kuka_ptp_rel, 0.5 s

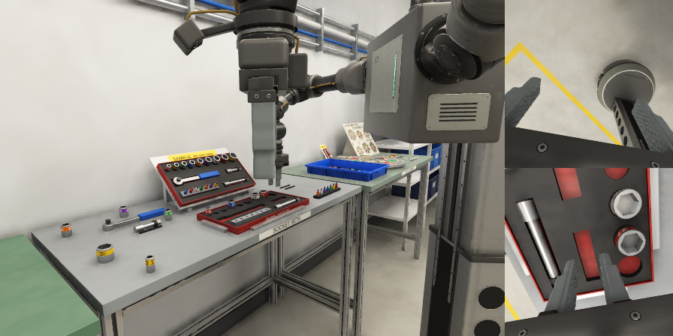R joints 89 55 -114 116 -67 -12 96, 419 -371 970, 0 0 -100, 79 -61 0, 26. L joints 143 63 -138 117 -82 20 136, 411 470 1202, 0 0 -100, 0 -100 0, 110. Torso joints 882. Base. Camera 396 821 1255, 9 -98 -18, -100 -9 -2

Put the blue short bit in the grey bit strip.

R: PTP_REL {A1 2.03, A2 18.89, A3 -4.02, A4 12.03, A5 -0.40, A6 -5.02, A7 -8.06}
L: PTP_REL {A1 0.92, A2 -0.22, A3 0.19, A4 -0.32, A5 -0.81, A6 0.92, A7 -0.37}
SET_torso({t1 -7.5})
